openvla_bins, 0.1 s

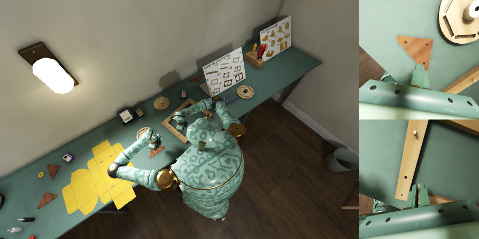R 22 80 1299, 9 50 86, 25 -85 47, 7. L -168 207 1229, 9 51 85, 26 -84 48, 0. Base. Camera 1999, -9 -51 -86

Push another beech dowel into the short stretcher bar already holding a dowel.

119 135 126 128 128 128 0 128 128 128 128 128 128 0 128 128 128
